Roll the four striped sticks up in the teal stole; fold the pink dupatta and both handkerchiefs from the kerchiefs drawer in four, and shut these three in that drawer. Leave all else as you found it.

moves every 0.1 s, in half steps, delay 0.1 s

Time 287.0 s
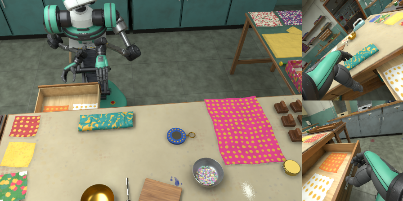C549 R356857615508564423401500489046t515516624i521577625m504577625r487578622l472580610e313840707 L427802567503596473490527596096t515512623i521394624m505393625r487393621l472396602e472817647

R500466500502500500500e502460502 L500466498e482468511
R500476500e500460500 L500478498e484474517
Re500476500 L500492500502500500500e486490512
Le490502504
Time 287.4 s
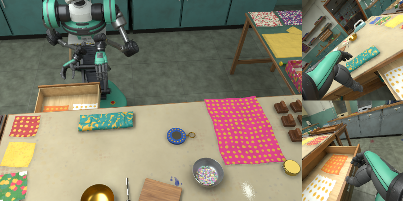C549 R356851615508564424401500489046t515516624i521577625m504577625r487578622l472580610e313831708 L427795566503596473490527596096t515512623i521394624m505393625r487393621l472396602e469810650

hold
hold
hold
hold
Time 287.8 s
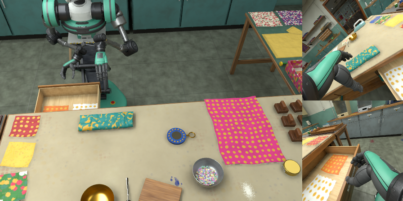C549 R356851615508564424401500489046t515516624i521577625m504577625r487578622l472580610e313831708 L427796566503597474490526596096t515512623i521394624m505393625r487393621l472396602e468810650

hold
hold
hold
hold
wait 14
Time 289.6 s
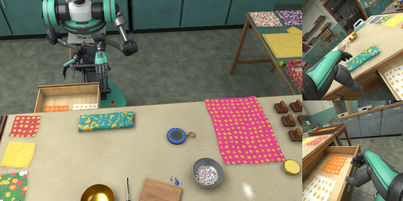C549 R356850615508564424401500489046t515516624i521577625m504577625r487578622l472580610e313831708 L427795567503597474490526596096t515512623i521394624m505393625r487393621l472396602e468810650

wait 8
R500494490504496501500t500502500i500499500m500498500r500498500 L502502500500502500500t500492501i500506501m499503500r500504500l500501501
R502488475508490501500t500504500m500499500l500498500 L504506499502506500500t500487501i500512501m499508500r500509500l500505503
R504480459514482502500t500510499i500496500m500498500 L504512501504510499500t500484501i500515501m500512500r500513500l500508504
R506474448519476503500t500502500i500499500m500499500 L507514503504514499500t500486500i500512500m500512500r500513500l501508504
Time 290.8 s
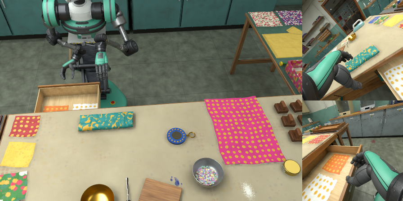C549 R356849612512568427401500484043t515518624i521576625m504576625r487576622l472579610e314831706 L428796567502597475493525597085t515502624i521404625m504399625r487400621l472399604e468810651

R507470442521472505500t500498500 L509516503506516499500t500487500i500512500m500512500r500513500l501508504
R505472442521470507500e501510443 L509518503506516501500t500487500i500511500m500512500r500513500l500508503
R504478447520468509500 L507518503506516501500t500494500i500511500m500512500r500513500l500509502
R505482453518468509500 L505516505506518499500t500496500i500505500m500512500r500505500l500512501
